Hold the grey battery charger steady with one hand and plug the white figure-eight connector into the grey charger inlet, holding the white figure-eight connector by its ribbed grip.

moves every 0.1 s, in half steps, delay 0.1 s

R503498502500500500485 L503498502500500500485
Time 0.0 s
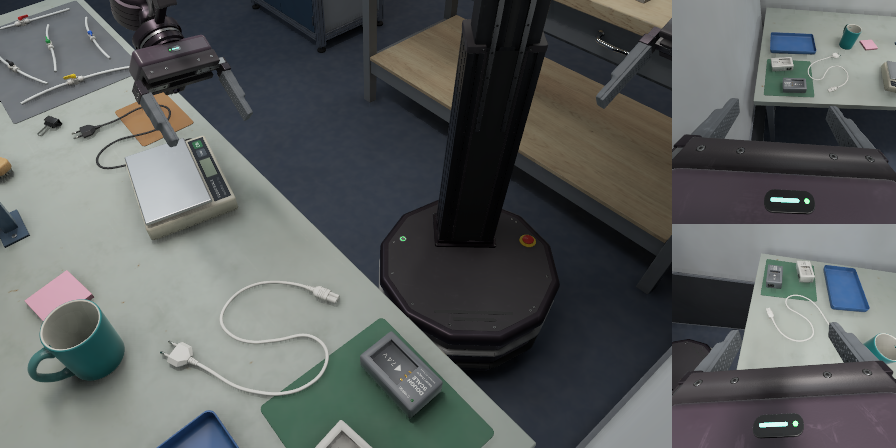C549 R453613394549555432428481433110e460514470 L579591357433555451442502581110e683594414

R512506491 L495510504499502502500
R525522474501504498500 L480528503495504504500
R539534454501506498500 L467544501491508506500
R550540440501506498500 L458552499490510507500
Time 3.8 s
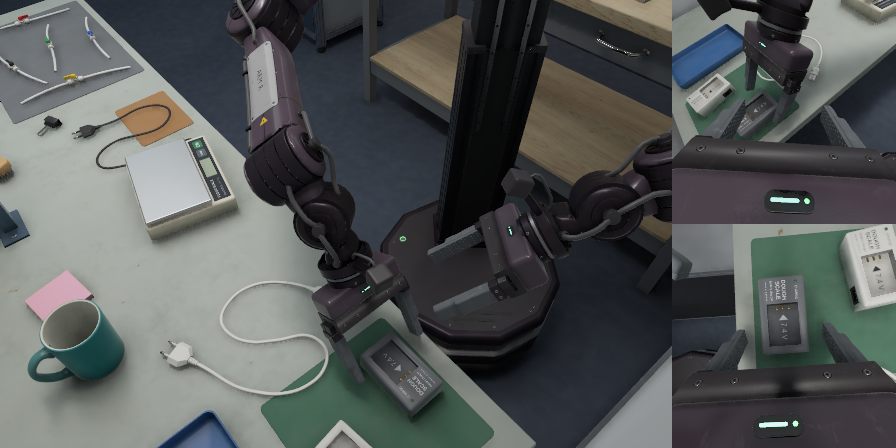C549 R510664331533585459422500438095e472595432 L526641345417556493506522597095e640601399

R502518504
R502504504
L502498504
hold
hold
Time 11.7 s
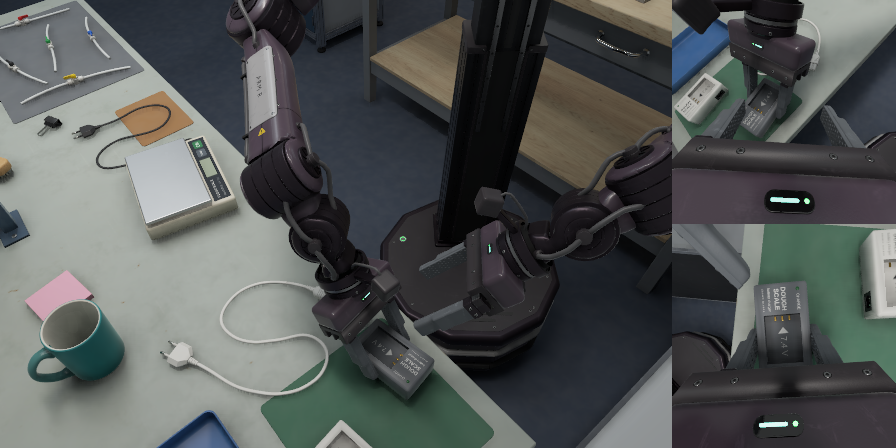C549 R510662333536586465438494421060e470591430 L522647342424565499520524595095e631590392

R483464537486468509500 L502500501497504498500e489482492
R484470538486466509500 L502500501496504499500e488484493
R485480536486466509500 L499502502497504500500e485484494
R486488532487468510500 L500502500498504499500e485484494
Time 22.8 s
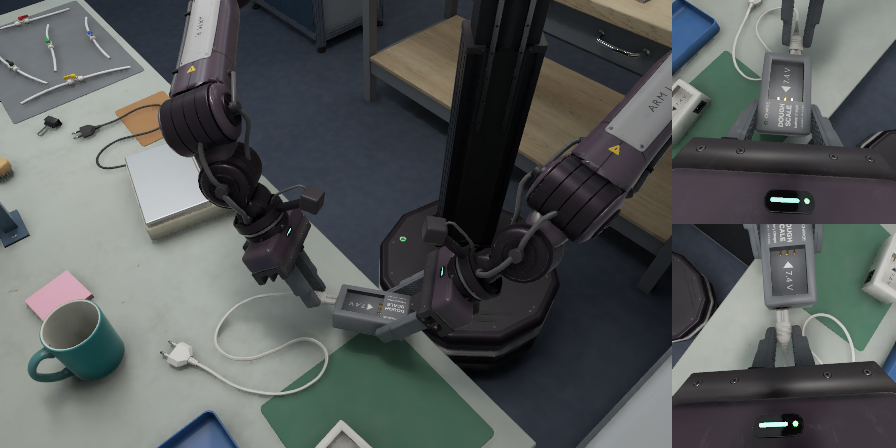C549 R487657351542586472478480405019e457579443 L510657342428569503523519595060e611579391

R506496502
R509498502
R513498500
R516498499
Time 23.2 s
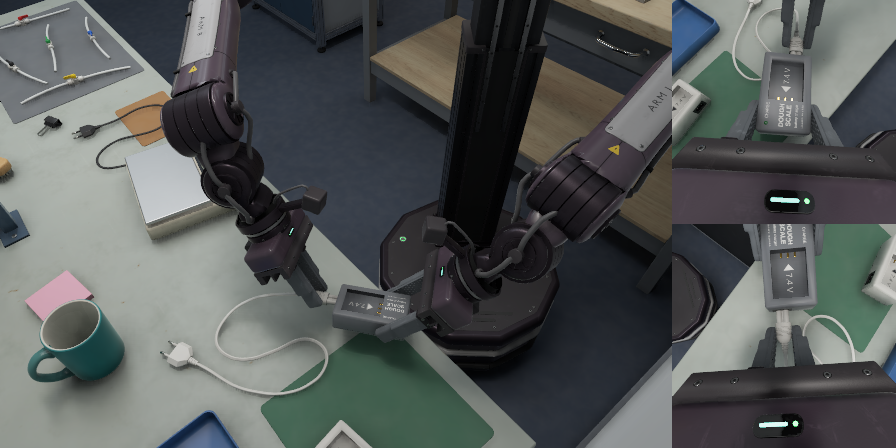C549 R487657351542587472478480405019e458579443 L510657342428569503523519595060e611579391

L501496506500500503500
R512496501
R510496503500498497500
hold
R509496502
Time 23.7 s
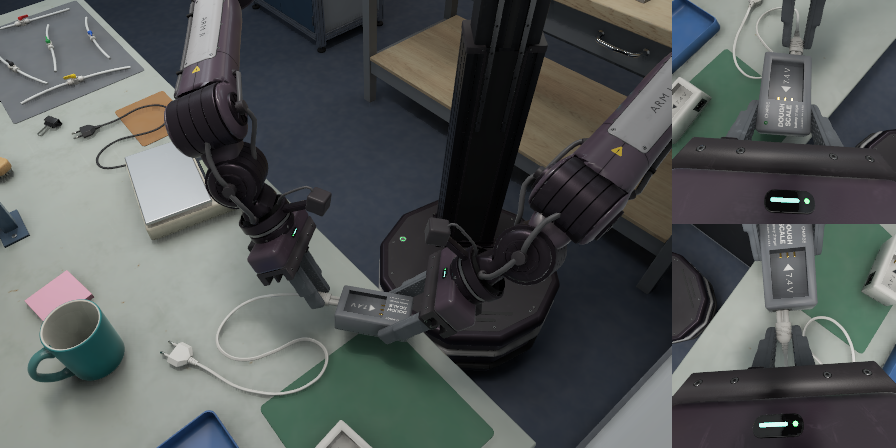C549 R488657351541587472477480405019e458579443 L511657342428569503523519595060e611580391

R504496501
R500496500
R500498503 L500496507
R502500504
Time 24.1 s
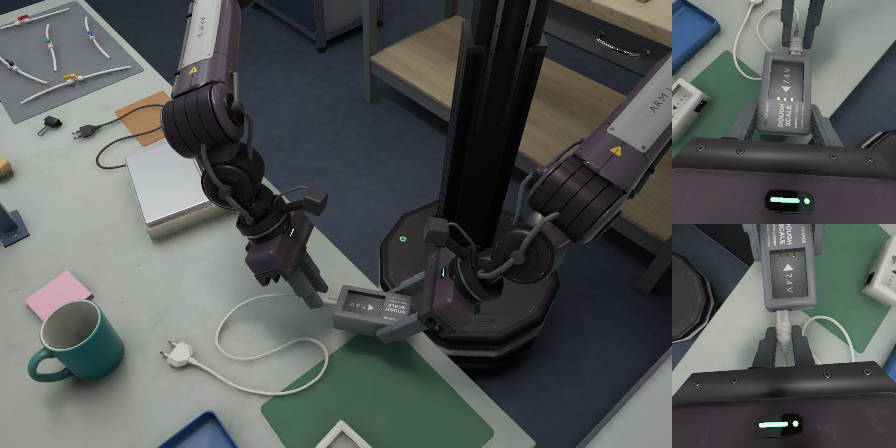C549 R487656351542586472478480404019e458579443 L510657342427569503522519596060e611580391

R504500505
hold
R505496504
hold
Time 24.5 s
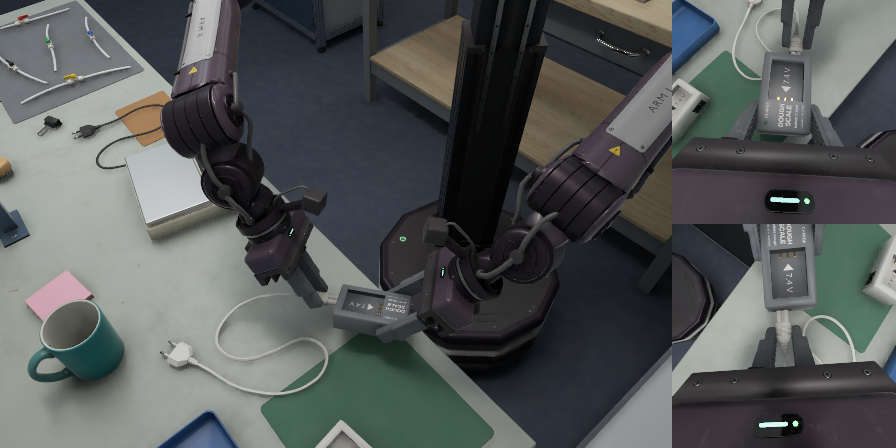C549 R487657351542586472478480405019e458579443 L510657342427569503523519595060e611580391

R505494504
R504494501
R504496501
R507500500
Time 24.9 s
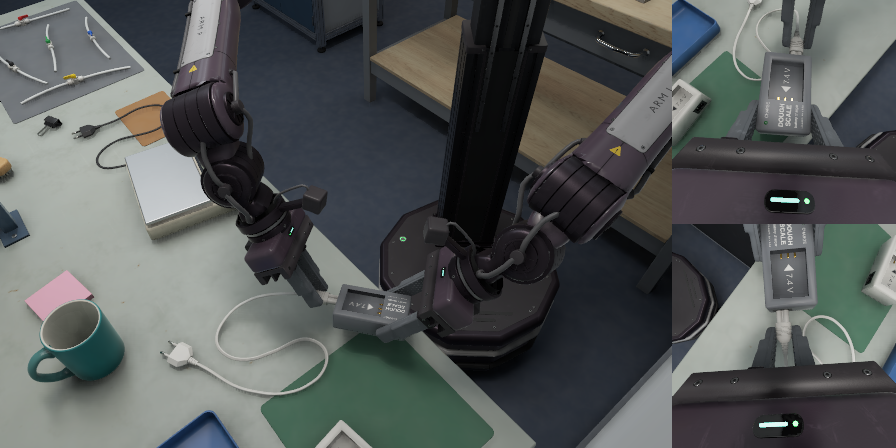C549 R487656351542586473478480404019e458579443 L510657342427568503522519596060e611580391

R510500500
R513498500
hold
hold
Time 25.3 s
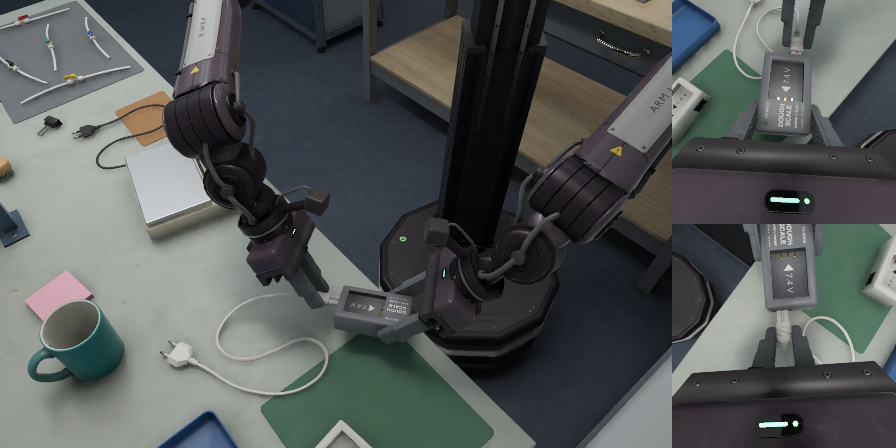C549 R488657351541587473478480405019e458579443 L511657342428569503522519596060e611580391

hold
R503494502
R496494505
R499494504
hold
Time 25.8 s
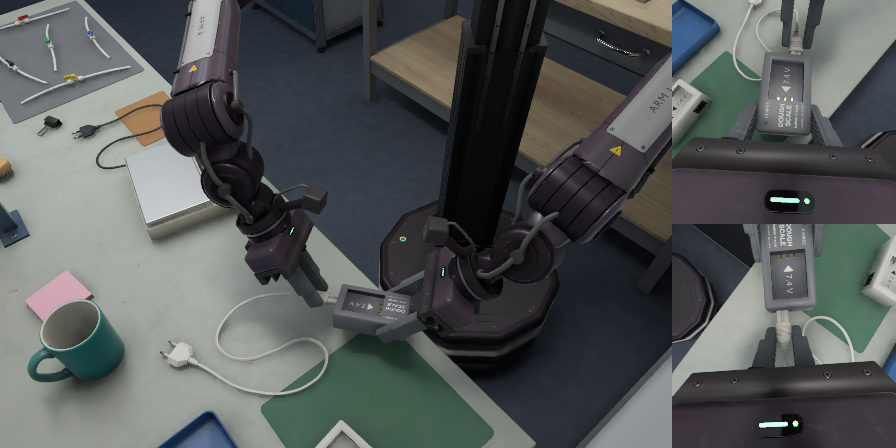C549 R487656351542586473478480404019e457579443 L510657342427568503522519595060e611580392

R509498502
R513498500
R512498501
hold
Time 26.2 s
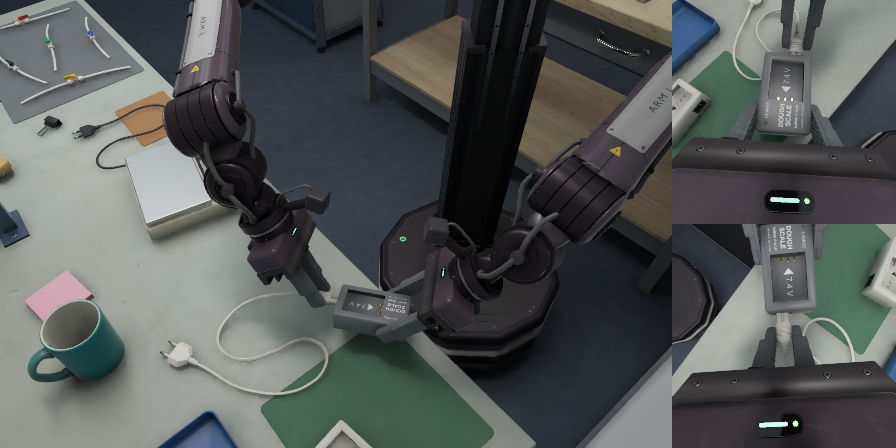C549 R489656351542587472478480405019e458579443 L511657342427568503523519595060e611580391

R506496502
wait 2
R510498500 L501496506
R516498499 L498496506
R520496500 L494496508
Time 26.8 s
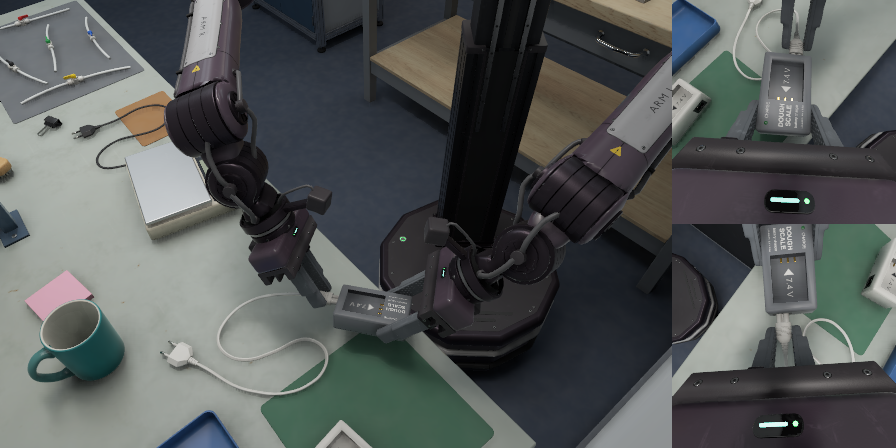C549 R489656350541587472477481405019e458579442 L511657342427569503523519596060e611580392

R523496500 L490496510
R524496498 L490496510
R527496498 L487494510
R526496499
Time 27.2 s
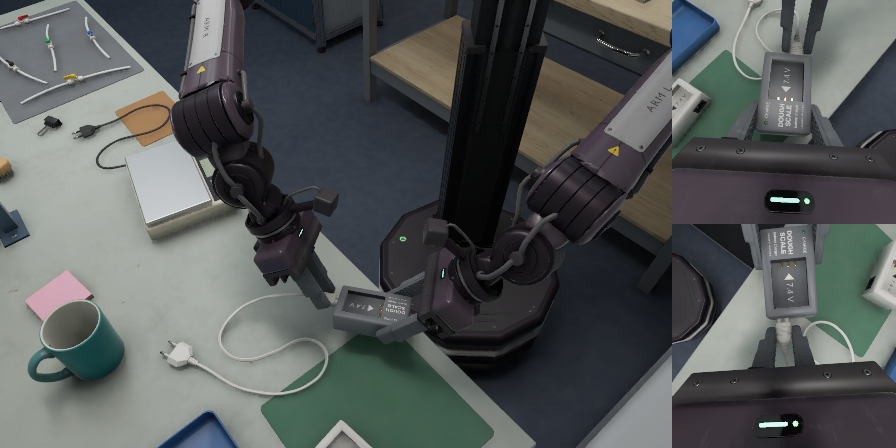C549 R490656350540587472477480405019e458580442 L510657342428569503523519595060e610579392

hold
hold
R523496500
R523496500 L488496513
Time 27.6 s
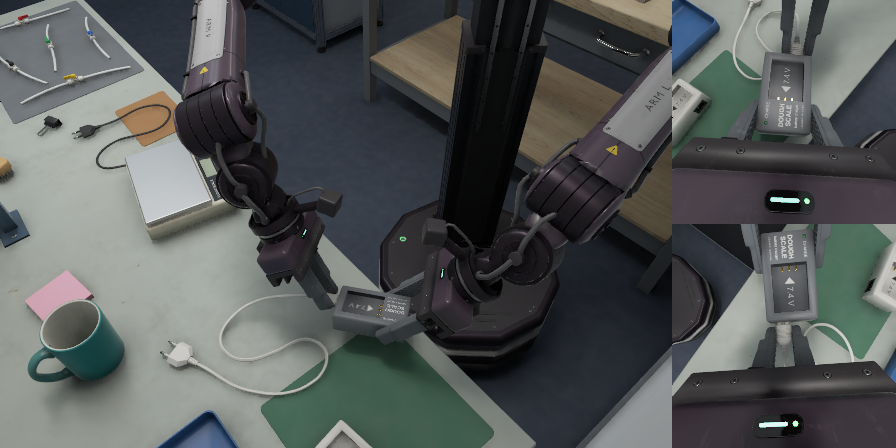C549 R491656350540587472477480405019e458580442 L510657342428569503523519595060e610579392

R523496500
hold
hold
hold
R513494502 L494494511
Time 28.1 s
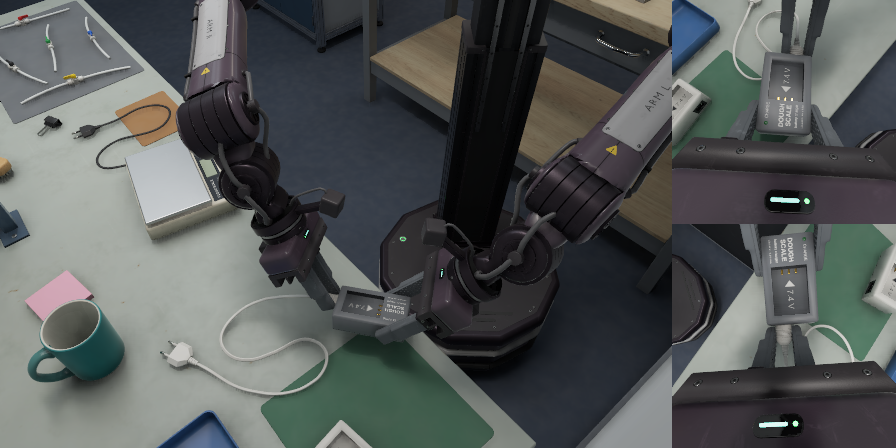C549 R492656350540587472477480405019e458580442 L510657342428569503523519595060e610579392

R505494504 L501494508
R499496504 L502496507
R494498505
L504498505
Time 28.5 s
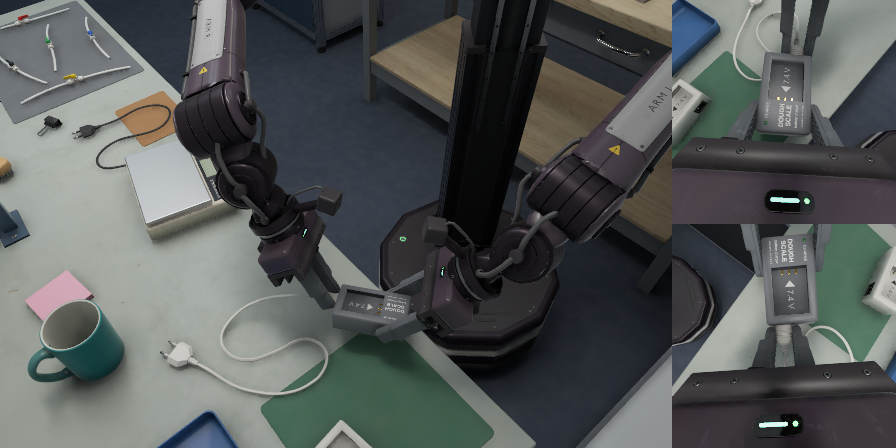C549 R492656350542586473478480404019e458580442 L510657342427569503522519596060e611580392

hold
hold
hold
R499496502500500500540
R498498503500500500540
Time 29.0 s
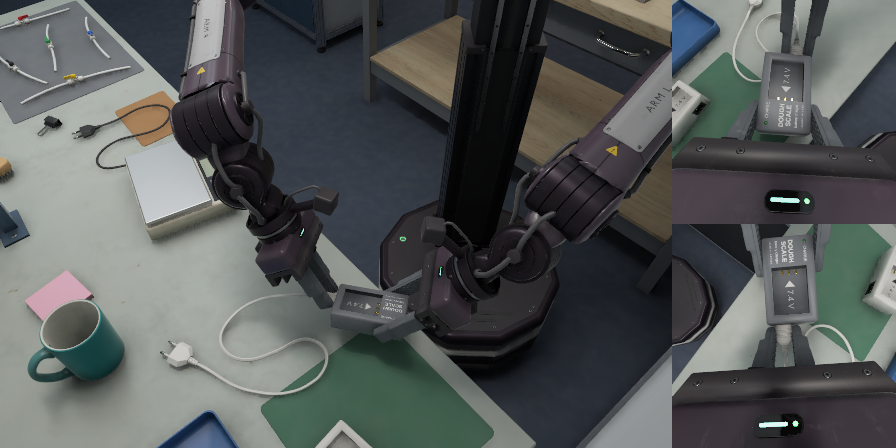C549 R491656350543586473478481404019e458580442 L510657342427568503522519596060e611580392

R498498503499502502540
R498498503499502502540
R502496504500500500540
R503496502500500500540
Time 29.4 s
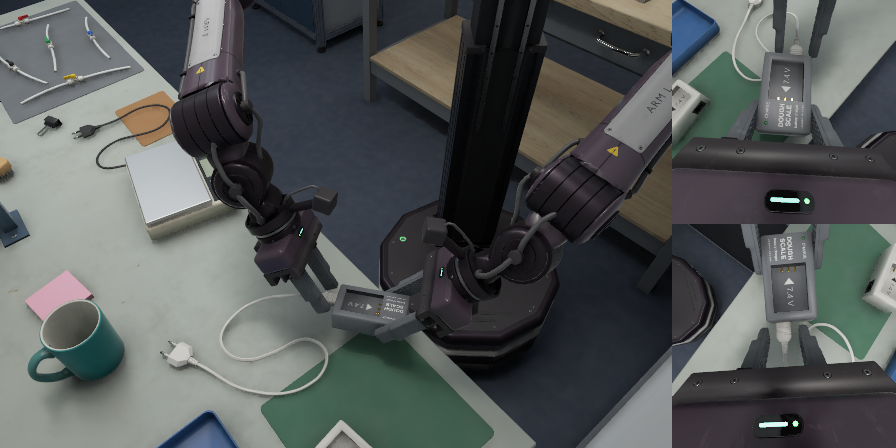C549 R490656350542586472478480405050e458579442 L510657342427568503522519596060e611580392

R503498502500500500537
L505496504
hold
hold
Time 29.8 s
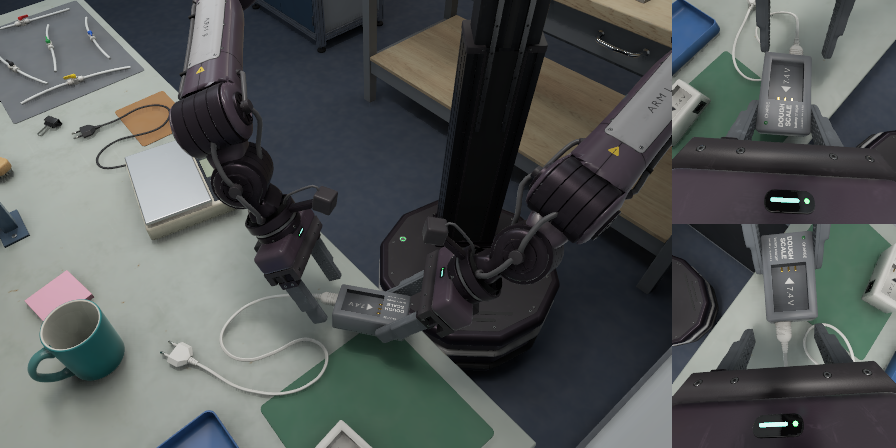C549 R491656350542586472478481405094e458579442 L510657342427568503522519596060e611580392

hold
hold
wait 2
R517496490
R532498481500500497500
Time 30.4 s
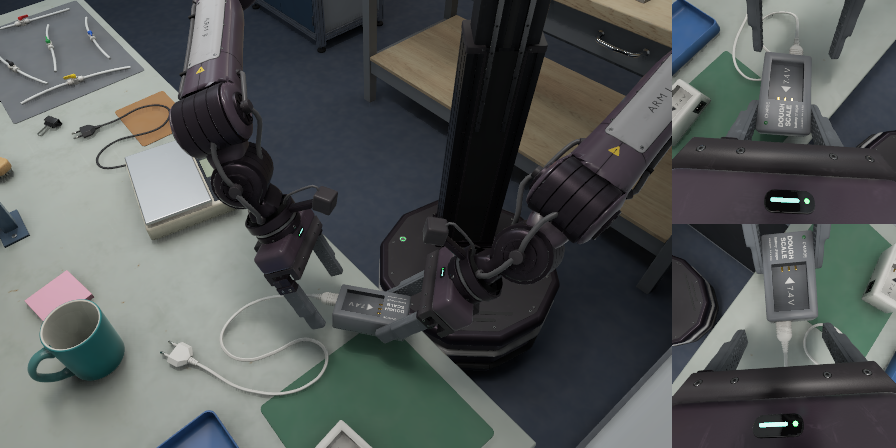C549 R493656349543586472478480405095e458580441 L510657342427568503522519595060e611580392

R543502479
R546504482500500497500
R542502487
R532502494498500499500
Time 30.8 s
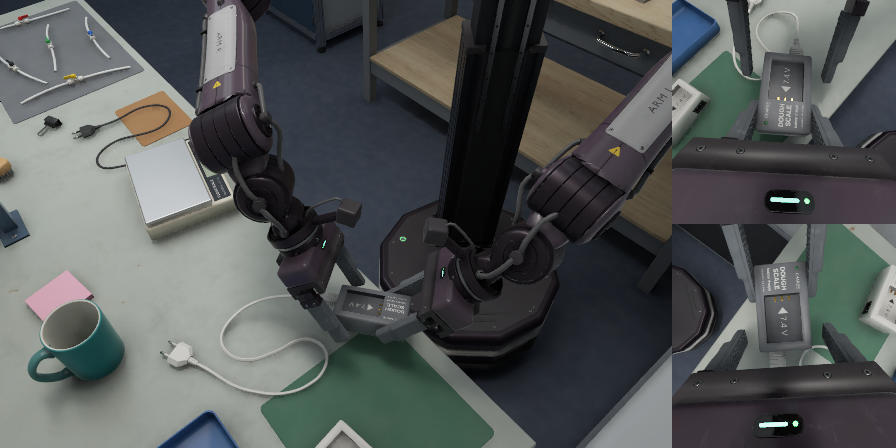C549 R501657345545585472477481404095e462583437 L510657342427568503522519596060e611580392

R518500499
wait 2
R503498502500500500460
R503498502500500500460
R500498503500500500460
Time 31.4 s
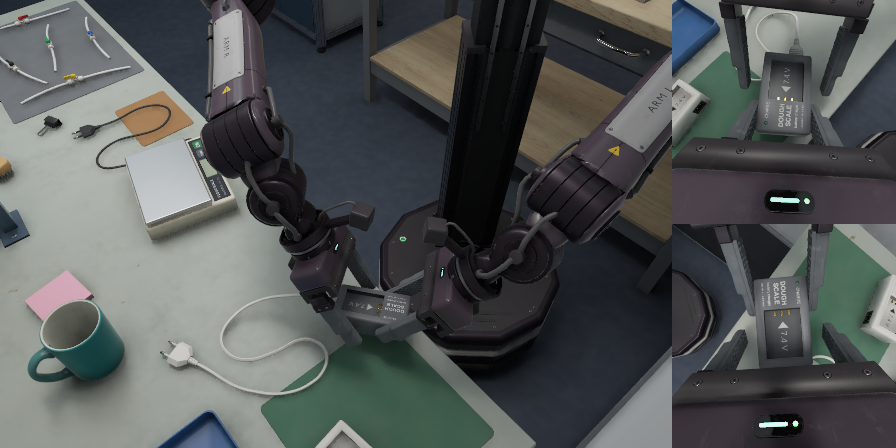C549 R503657344545585472477481405095e462584436 L510657342427568503523519595060e611580392

hold
R502496504500500500460
R503496502500500500460
R503498502500500500460
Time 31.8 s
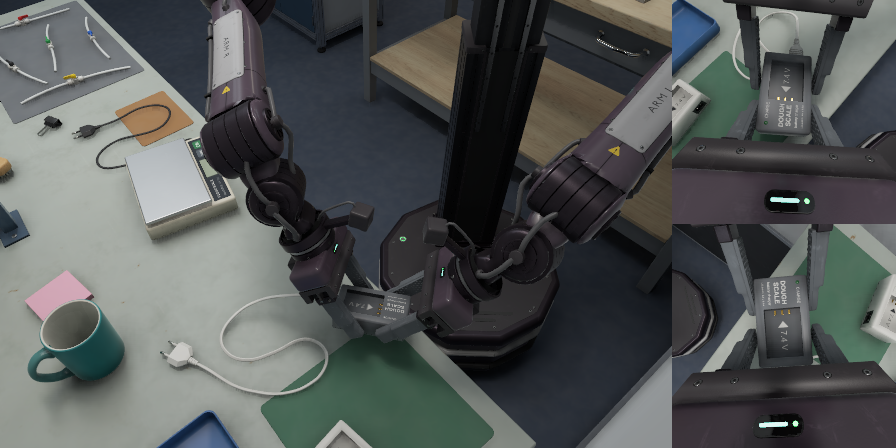C549 R503657344545585472477481405060e462584436 L510657342427568503523519595060e611580392

R503498502500500500490
R503498502500500500490
R502498504500500500490
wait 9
L504496505500500500528
hold
hold
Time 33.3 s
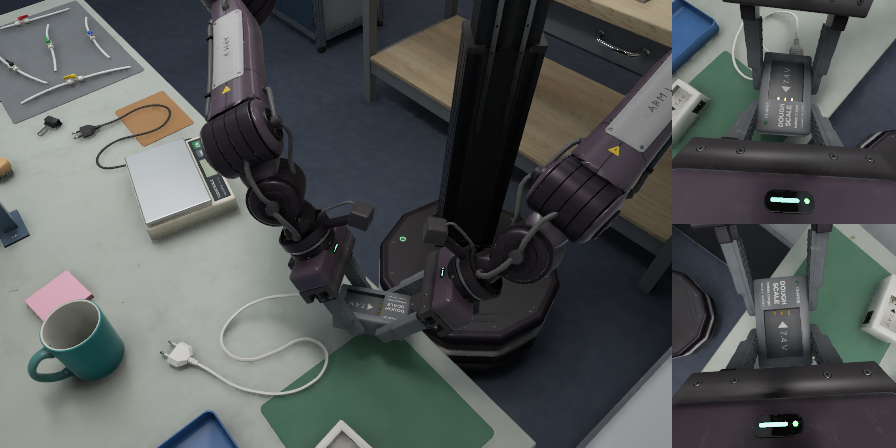C549 R503657344545585472477481405060e462584436 L510657342427569504523519595060e611579392

hold
hold
hold
L505496504
hold
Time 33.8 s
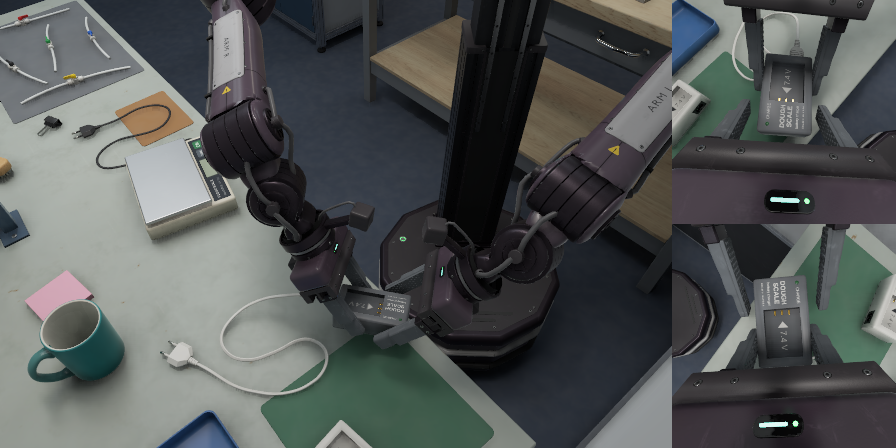C549 R503657344545585472477481405060e462584436 L510657342427569504523519595088e611579392

hold
hold
L504498505
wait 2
L524480505
R503498502500502500500 L545460503
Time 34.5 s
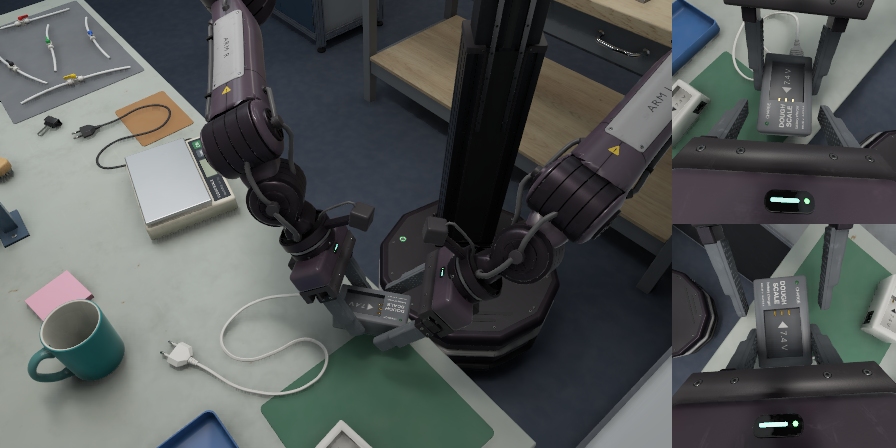C549 R503657344545585472477481405060e462584436 L513654342427569503523519595088e614579390

R508494496503510500500 L566442499
R511490488505518496500 L570436500
R514492478506524495500 L549454501
R514500471509530494500 L521480506
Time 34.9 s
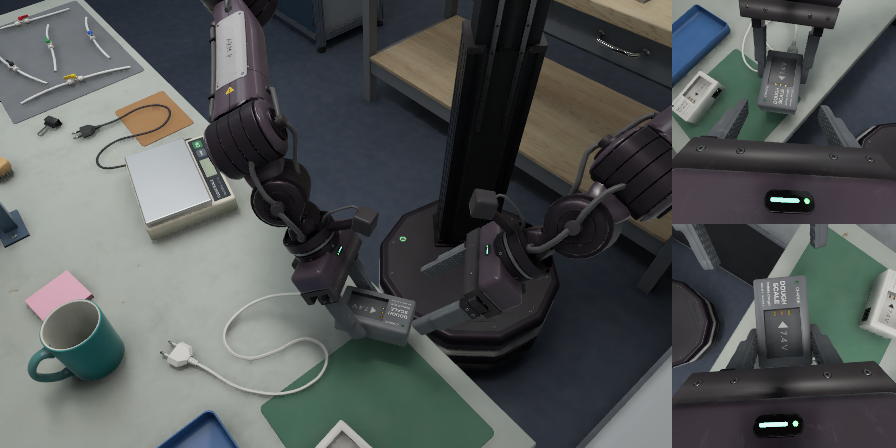C549 R505657341544585470465485407060e463585435 L524644342427569503522519596088e633576385

R516508465510532493500
R519514464510534493500 L502498501
R521522466509534494500
R520526470509532494500
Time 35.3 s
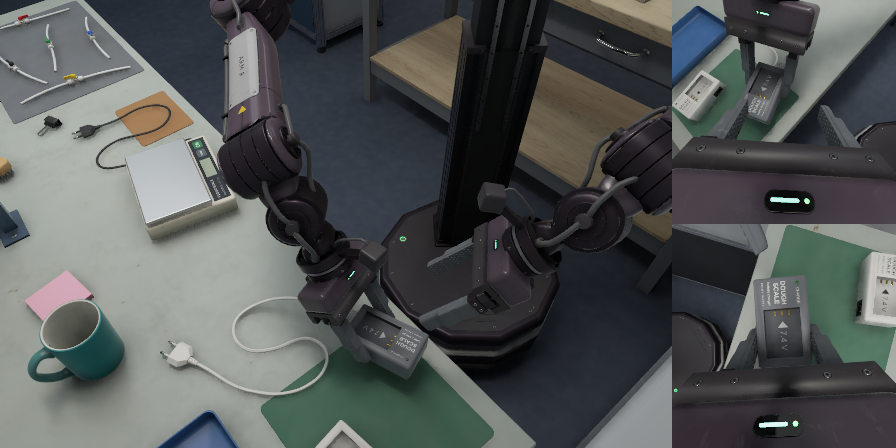C549 R508661333540585467442495419060e469589429 L524644342427569504523519596088e633575385

R514528481508524496500
R507526490504516498500
R502520497501508498500 L500498503
R502512501
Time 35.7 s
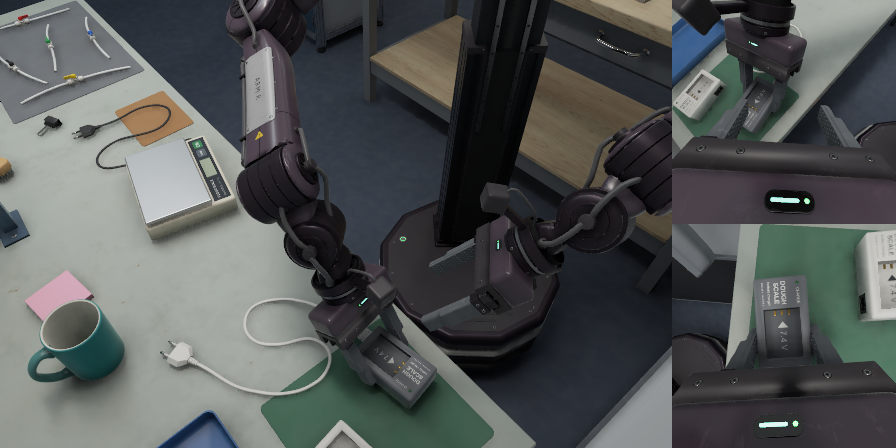C549 R510667330538586465432500427060e473592427 L524644342427569504523519596088e633575385

hold
R503498502
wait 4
L502500501
R503498502500502500500
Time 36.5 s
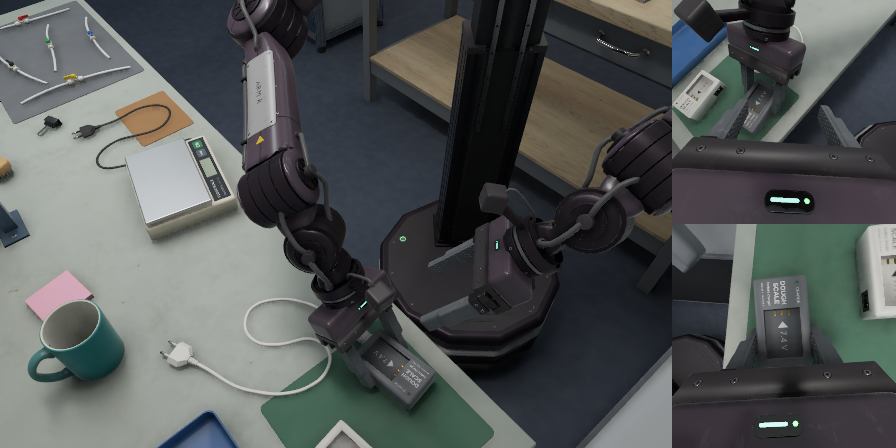C549 R510667330538586465432500427060e473592426 L524644342427569504523519596088e633575385

hold
hold
hold
R500500503500500500528
hold
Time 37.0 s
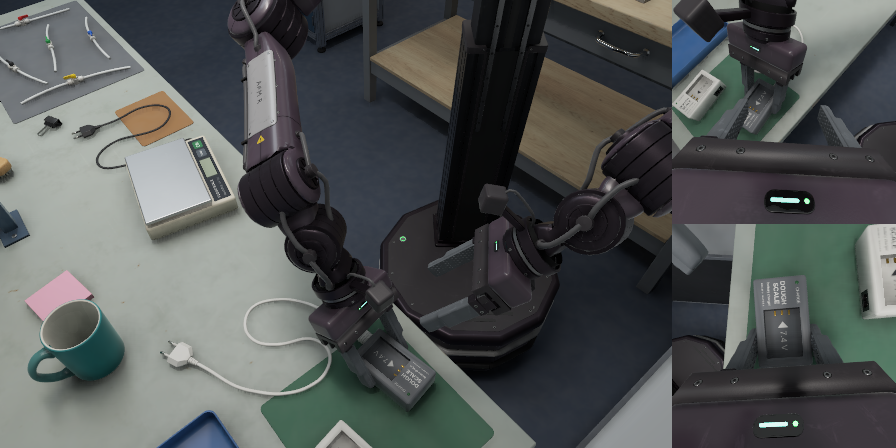C549 R510667330537586465431500427060e473592427 L524644342427569504523519596088e633575385

hold
R503498502
hold
hold
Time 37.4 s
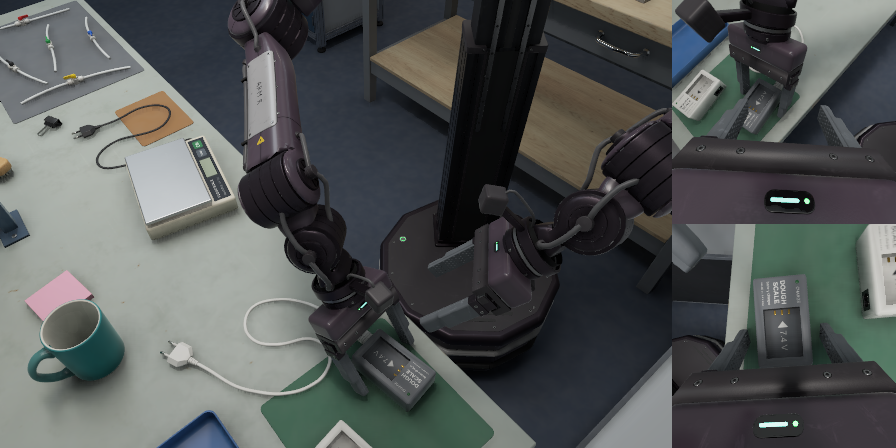C549 R510668330537586465431500427088e473592427 L524644342427569504523519596088e633575385

R499486504
R494466508
R489444512
R484426518
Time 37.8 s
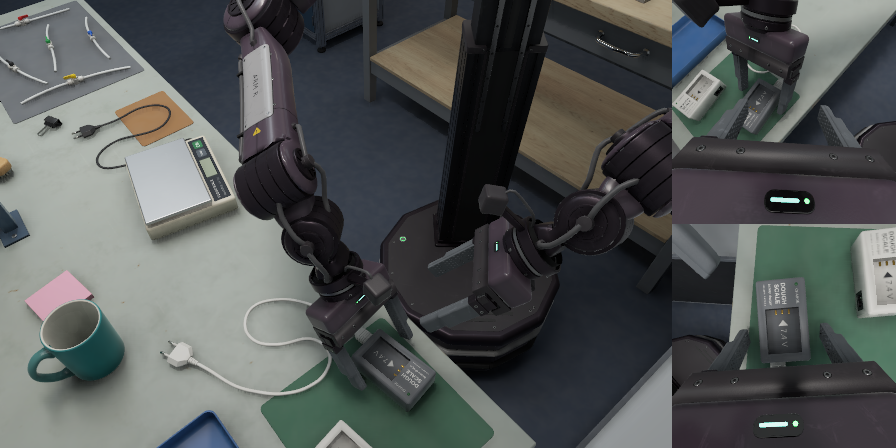C549 R508661331537586465431500428088e470590428 L524644342427569504523519596088e633575385

R484418521e479478512
R484416521
R486426519
R489438514
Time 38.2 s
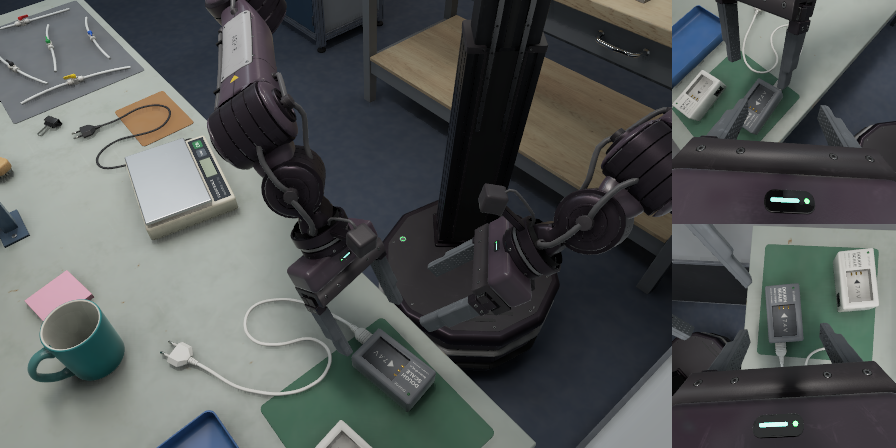C549 R504642335537586464431500428088e465584432 L524644342427569504523519596088e633575385

R493458510
hold
R503496502
hold
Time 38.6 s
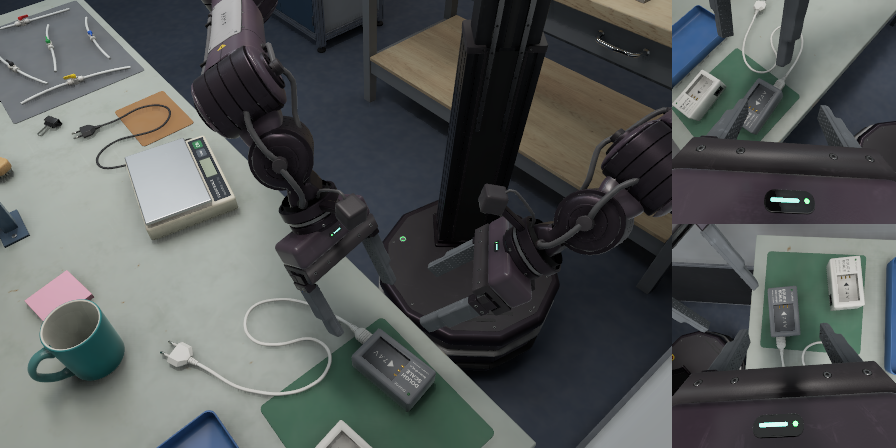C549 R503639336537586465431500428088e463582433 L524644342427569504523519596088e633575385

hold
R502498504
hold
hold
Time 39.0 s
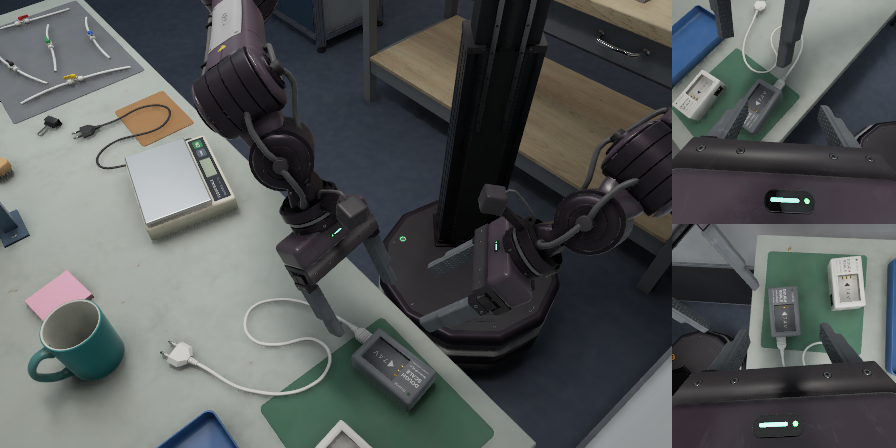C549 R503639336537586465431500427088e463582433 L524644342427569504523519596088e633575385

hold
hold
hold
hold
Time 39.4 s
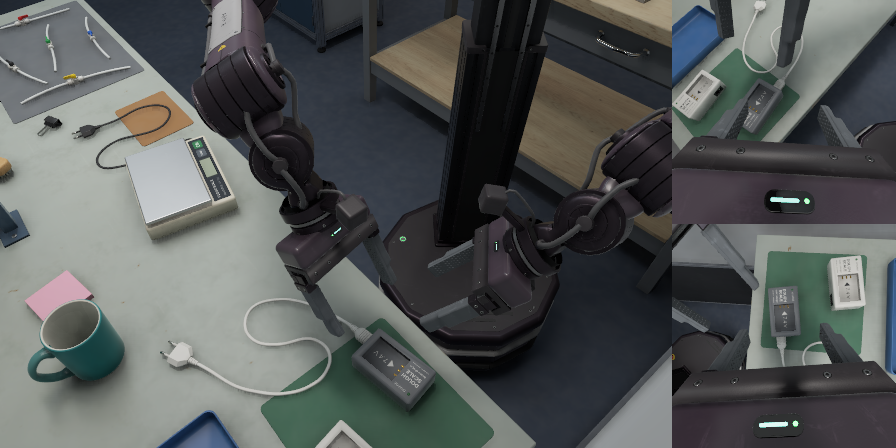C549 R503639336537586465431500427088e463582433 L524644342427569504523519596088e633575385

done
